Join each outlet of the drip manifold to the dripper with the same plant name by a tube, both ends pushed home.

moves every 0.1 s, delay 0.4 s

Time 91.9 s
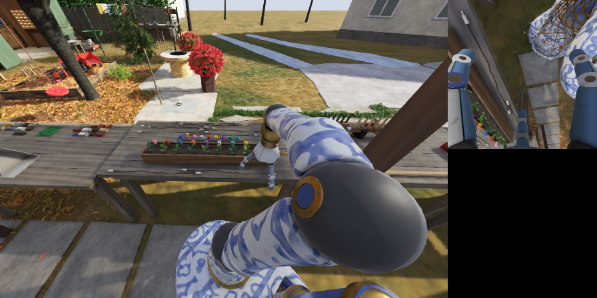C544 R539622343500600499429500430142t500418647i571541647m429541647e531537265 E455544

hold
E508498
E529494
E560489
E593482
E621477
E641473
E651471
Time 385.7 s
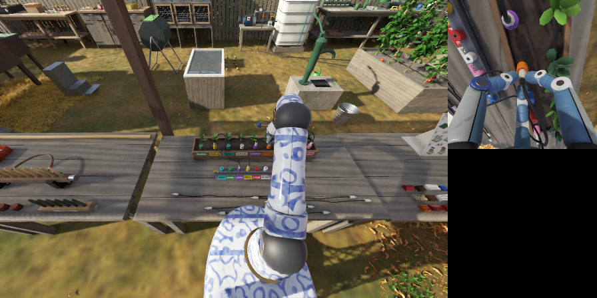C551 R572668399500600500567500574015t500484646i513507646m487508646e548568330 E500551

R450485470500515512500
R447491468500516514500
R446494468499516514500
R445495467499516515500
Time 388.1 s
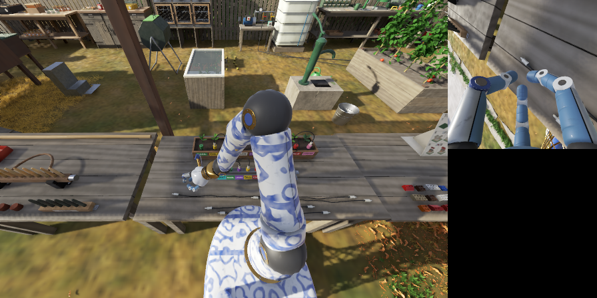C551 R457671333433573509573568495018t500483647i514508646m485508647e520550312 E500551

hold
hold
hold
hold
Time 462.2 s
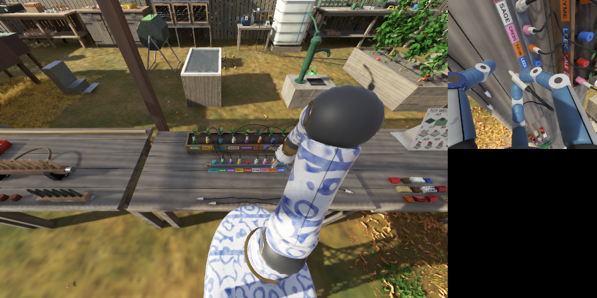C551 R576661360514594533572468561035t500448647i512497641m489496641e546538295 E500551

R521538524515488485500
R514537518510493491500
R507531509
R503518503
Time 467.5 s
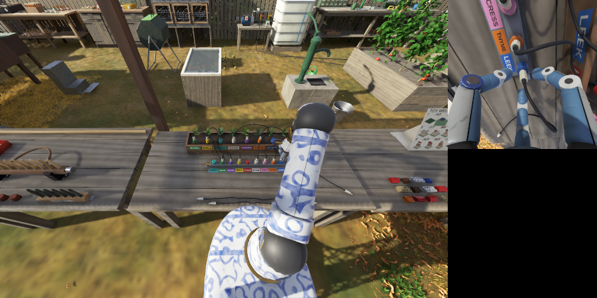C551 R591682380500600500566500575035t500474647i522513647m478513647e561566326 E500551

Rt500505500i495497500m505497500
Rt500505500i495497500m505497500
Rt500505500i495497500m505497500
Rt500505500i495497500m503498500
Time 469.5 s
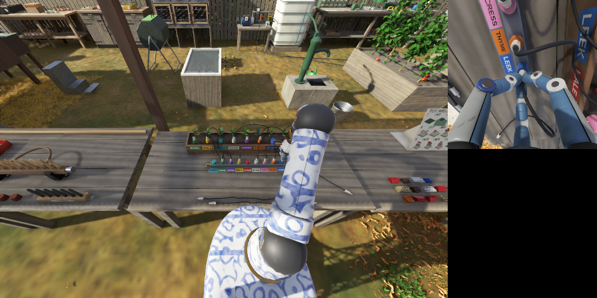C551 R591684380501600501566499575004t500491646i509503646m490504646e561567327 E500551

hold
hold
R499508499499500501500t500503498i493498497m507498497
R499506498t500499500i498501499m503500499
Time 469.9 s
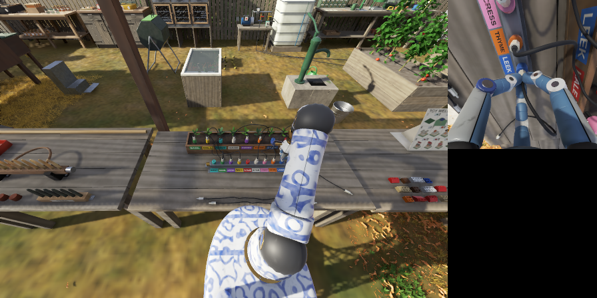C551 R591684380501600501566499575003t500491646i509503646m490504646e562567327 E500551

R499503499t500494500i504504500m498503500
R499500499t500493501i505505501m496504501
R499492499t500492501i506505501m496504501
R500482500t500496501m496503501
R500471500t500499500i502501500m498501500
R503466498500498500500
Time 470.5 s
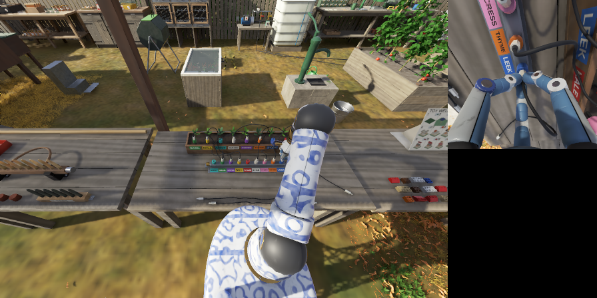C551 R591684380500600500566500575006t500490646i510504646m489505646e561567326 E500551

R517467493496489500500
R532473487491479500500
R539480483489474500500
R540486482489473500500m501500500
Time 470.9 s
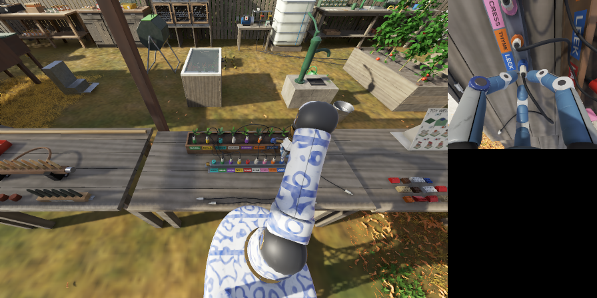C551 R591677379500600500566500575018t500483647i515509647m485509647e560563324 E500551

R541490482489473499500
R543493482488472498500
R542497481488473497500
R543499481487473496500
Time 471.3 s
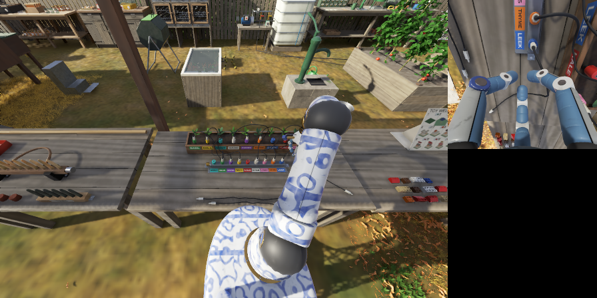C551 R602665374501600490545508589018t500483647i515508647m485508646e565561320 E500551

R543500480486473495500
R544501481486474495500
R544504480485475495500
R545509480483475494500
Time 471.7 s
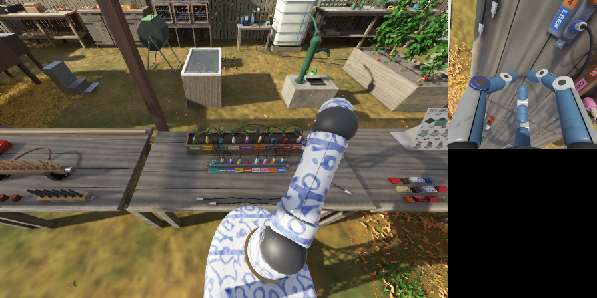C551 R620662366510597476506523597017t500483647i515508647m486508646e572566320 E500551

R545519480482475494500
R546528479482476494500
R545536479483478494500
R541539480485481495500
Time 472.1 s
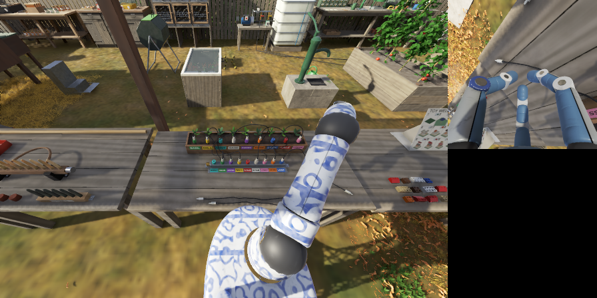C551 R640662357527589463471543585017t500483647i515508647m486508646e577572322 E500551

R527536486491488497500
R513529492
R504517497
hold
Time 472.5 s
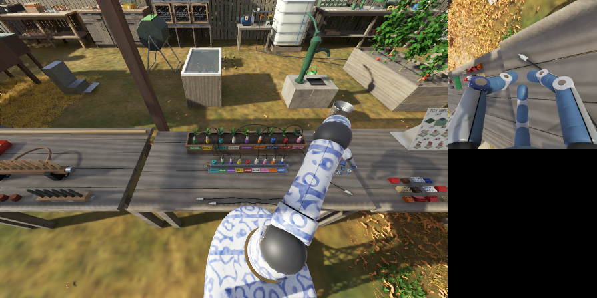C551 R660673347547576454450565557017t500483647i515508647m486508646e582583326 E500551

hold
hold
R500500500
R501501499
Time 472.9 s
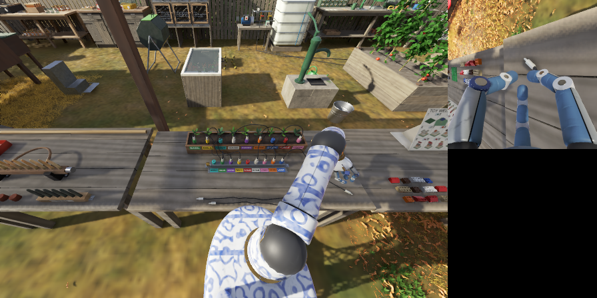C551 R668684343553571453446571546017t500483647i515508647m486508646e585593327 E500551

R505507495
R509514491
R513522486
R516526484
R514527485
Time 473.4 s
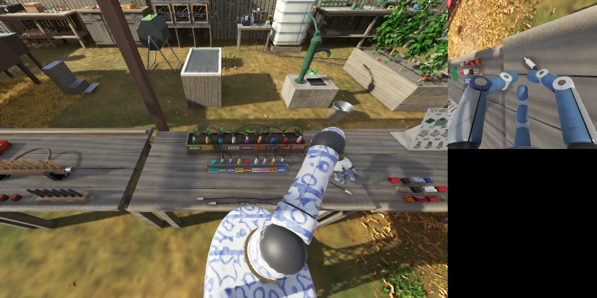C551 R668685343554571454446571546017t500483647i515508647m486508646e585593328 E500551

R511525488
R506520493
R503515498
R501511500
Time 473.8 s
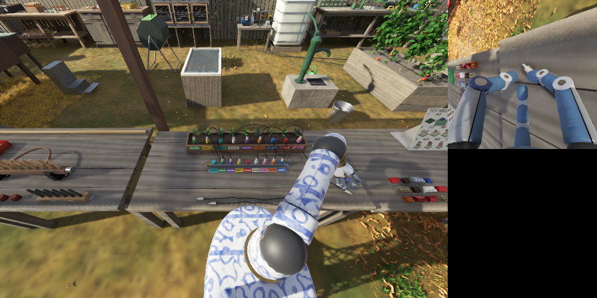C551 R674693337553571454446571546017t500483647i515508647m486508646e589599326 E500551

R500507500
Rm499501501
Ri499504501m499503501
R501503499500501500500m499504502
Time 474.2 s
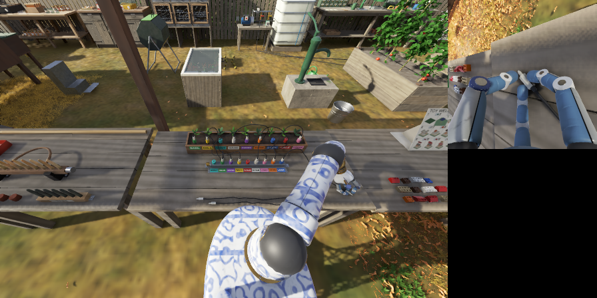C551 R677702334553571454446571546017t500483647i515508647m486508646e592607325 E500551

Ri499506501m499505502
hold
R500503499i499507502m498506502
Rt500488500i489497498m511496497
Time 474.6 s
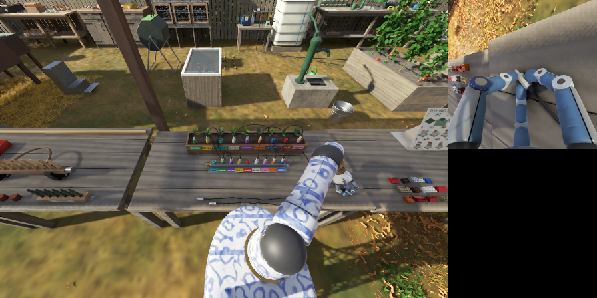C551 R677703334554571454446571546015t500483647i515505646m487505645e592608326 E500551

Rt500471501i480491488m521490486
Rt500470500i481492488
Rt500475499i483496489m519495487
Ri483500491m517499490
Ri483502492m517501492
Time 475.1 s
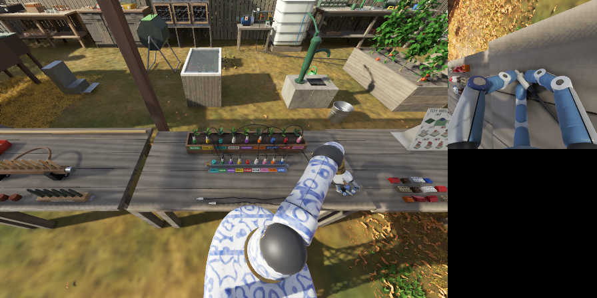C551 R677703334553571454447571547016t500482647i514505646m487505646e592608326 E500551

Rt500498500i482501492
Rm516499492
hold
hold
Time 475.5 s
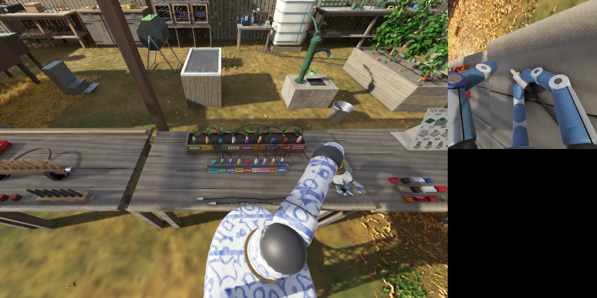C551 R677704334553571453447571547034t500449646i513499644m489500643e592609325 E500551

hold
R500500500i487499496m513498495
Ri478494485m521494484
hold
Rm521494484
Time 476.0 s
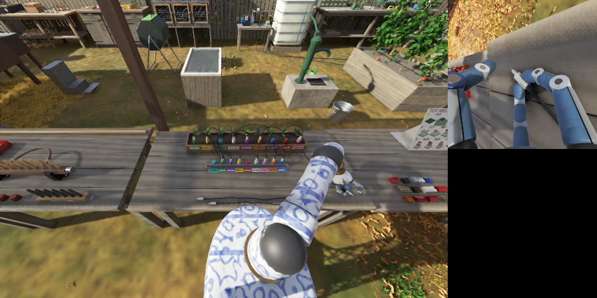C551 R677704334553571453447571547035t500447646i513501644m489501643e592609325 E500551

Ri479499487m520498487
Ri479500489m520499489
hold
hold
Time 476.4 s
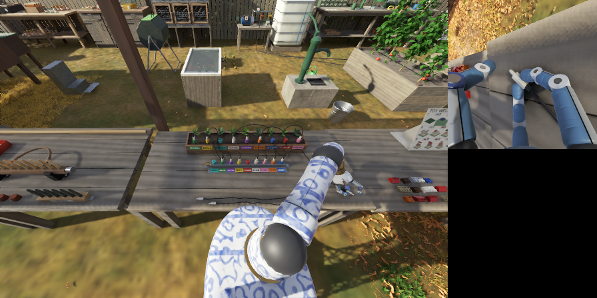C551 R677704334553571453447571547035t500447646i512498643m489498642e592609325 E500551

hold
R500485500
R498469501501500500500
R489458507506503501500
R480454515511508501500
R472455522516511500500
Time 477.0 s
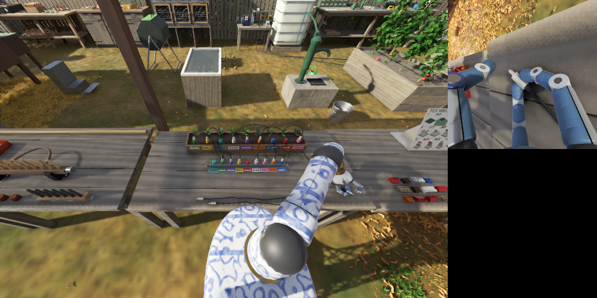C551 R677704334553571453447571547035t500447646i513497642m489497641e592609325 E500551

R466458525520512500500
R463460526521513500500
R463461527522513500500
R462464528523513500500
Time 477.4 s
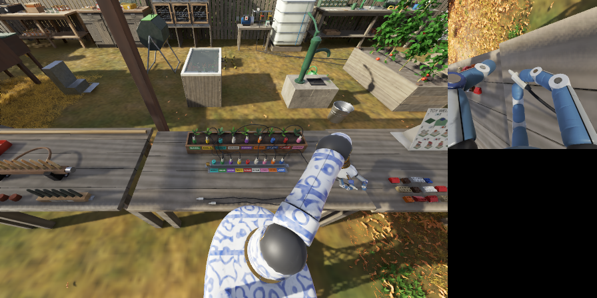C551 R672688337551575457449566555035t500447646i513497642m489497641e589592325 E500551

R461467529523512500500
R458478530524512501500
R456489532526511502500
R455496533526510503500
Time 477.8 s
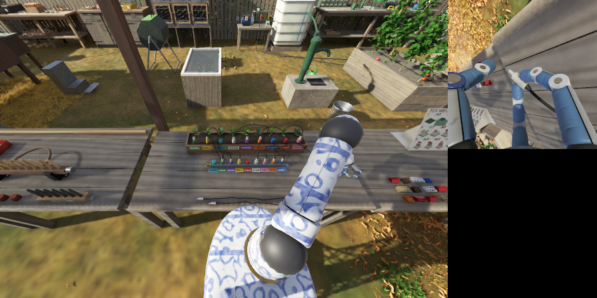C551 R657671349546585474462546580035t500447646i513497642m489497641e579571320 E500551

R454498534526510504500
R454500534526509506500
R455500533526508507500
R455500532525508508500
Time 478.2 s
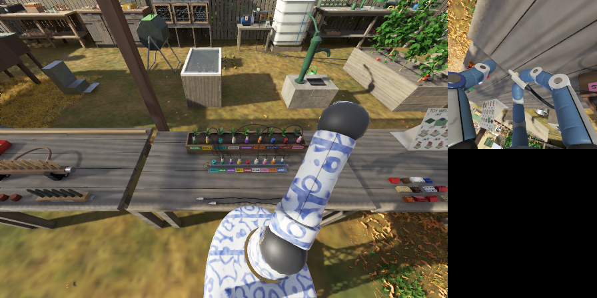C551 R640662363543590498478513597035t500447646i513497642m489497641e568558315 E500551

R454499533525508509500
R454497534525508510500
R454494534524508510500
R454493534523508510500
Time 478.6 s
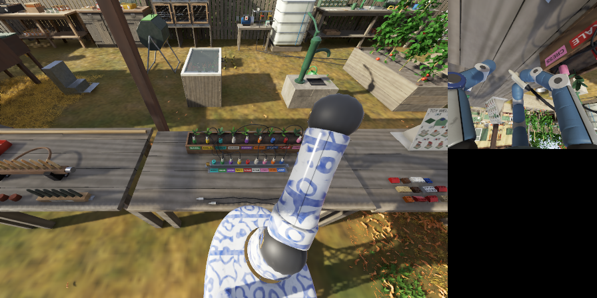C551 R620662378539588527492474596035t500447646i513497642m489497641e559552313 E500551

R454494534523508510500
R460503534520508509500
R468512532517507507500e476521524
R482520523510504503500e485523523
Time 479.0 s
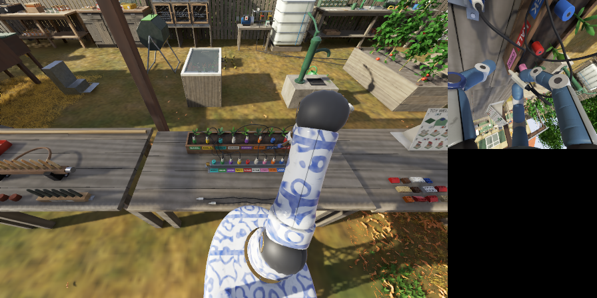C551 R600660394533578553510442581035t500447646i513497642m489497641e551550314 E500551

R495522512e498520518
R503515504501500500500e503512510
hold
hold
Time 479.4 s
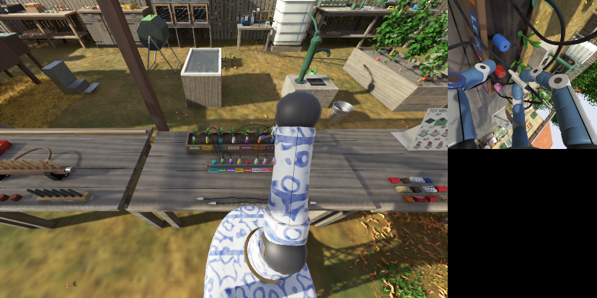C551 R584660407531566569526425560035t500447646i512497642m489497641e541555321 E500551

hold
R498503499
R497505498501499499500
R496505498501499498500
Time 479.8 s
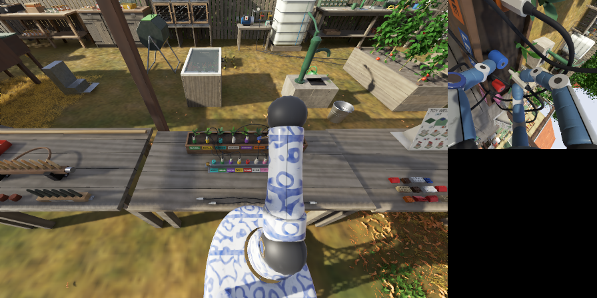C551 R582667412532562572529422555035t500447646i512497642m489497641e541561325 E500551

R497505498501499498500
R499505499
R501505501
R502504502
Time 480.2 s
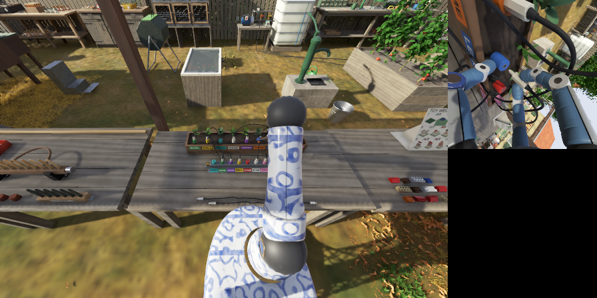C551 R581667412532562572528421555035t500447646i512497642m489497641e540561326 E500551

R502504502
R501504500
R499505499
R498506498
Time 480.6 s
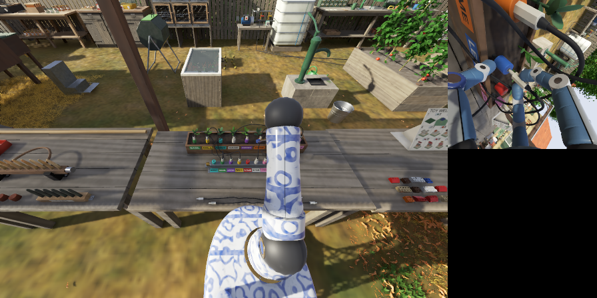C551 R580670411532560573526420554035t500447646i512497642m489497641e540563327 E500551

R499506499
R499507499
R499507499
R499506500499500500500
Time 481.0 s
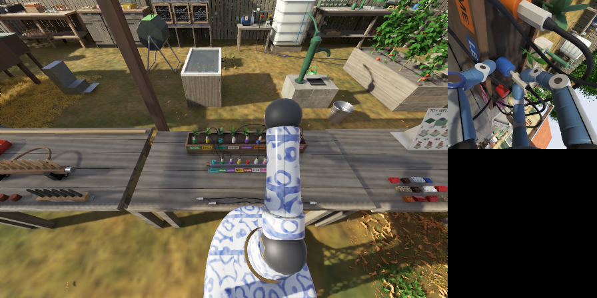C551 R581672412532560573526420554035t500447646i512498643m489498641e540564328 E500551

R500504501
hold
R500503500
hold
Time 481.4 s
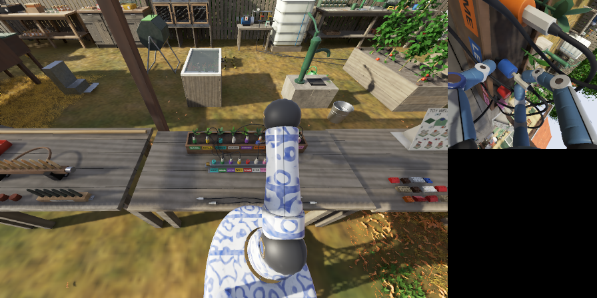C551 R580673411532560574526420554035t500447646i513500643m489501642e540565329 E500551

hold
R501502500
R502502499
hold
